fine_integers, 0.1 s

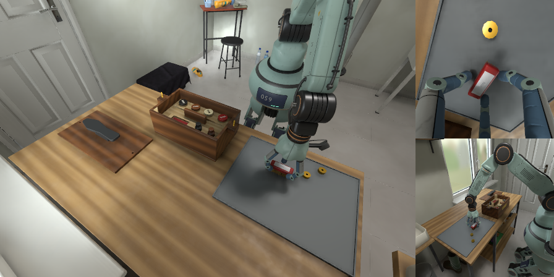R 450 169 44, 0 0 -100, 100 0 0, 54, tips 0 -35 147, 30 17 147, -30 17 147. Base. Camera 888 145 561, -59 -36 -72, -53 85 1
45001,16867,4408,-22145,-22248,19,5364,0,-3519,14683,2992,1722,14667,-3003,1746,14657,0,0,0

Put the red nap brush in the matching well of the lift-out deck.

45008,16887,4378,-22145,-22250,17,5318,0,-3273,14732,2945,1685,14660,-3008,1707,14650,-12,9,-1
